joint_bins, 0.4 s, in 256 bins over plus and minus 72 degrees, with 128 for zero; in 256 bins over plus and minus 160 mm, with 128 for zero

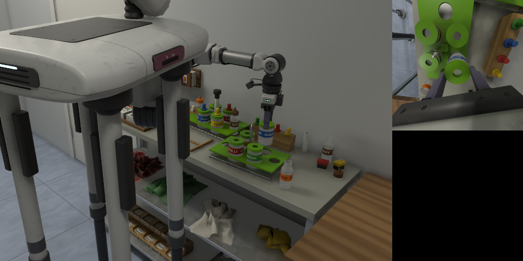R joints -15 107 83 112 71 90 -14, 562 -304 158, -1 0 -100, 99 11 -1, 55. Torso joints 600. Base. Camera -710 -616 709, 82 39 -42, 44 -90 2

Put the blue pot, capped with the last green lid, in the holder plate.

129 127 130 130 130 126 127 105 128 128 128 128
